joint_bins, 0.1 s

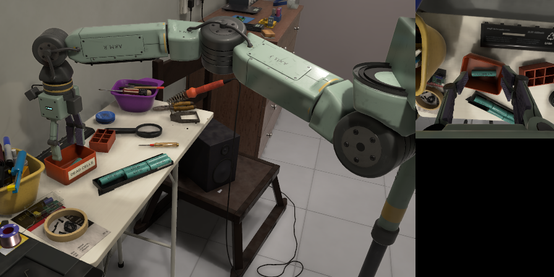R joints 38 101 -105 57 -72 84 20, 879 -124 72, 0 0 -100, -7 -100 0, 68. Torso joints 586. Camera 407 605 586, 15 -85 -50, -98 -20 6

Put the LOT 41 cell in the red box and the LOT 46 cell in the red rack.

140 131 130 143 132 124 153 60 128
